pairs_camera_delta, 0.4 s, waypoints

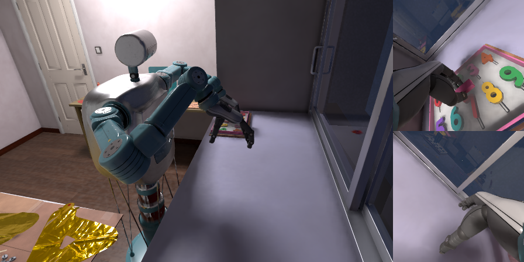R 107 32 740, 7 88 46, 97 6 -25, 96, tips 15 -12 123, 21 106 124, 4 106 125. L 203 -79 1372, 7 89 45, -96 -6 28, 16, tips 15 -31 124, 20 -62 125, 4 -62 125. Base. Camera 622, -7 -89 -46

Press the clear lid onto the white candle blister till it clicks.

R: position x=+0 y=+0 z=+0 | L: position x=+1 y=+15 z=+8 grip=-15 thumb thumb_x=+3 thumb_y=-30 thumb_z=-12 index index_x=+0 index_y=+20 index_z=-8 middle middle_x=+1 middle_y=+9 middle_z=-4 | base forward=+0 left=+0 turn_left=+0.0
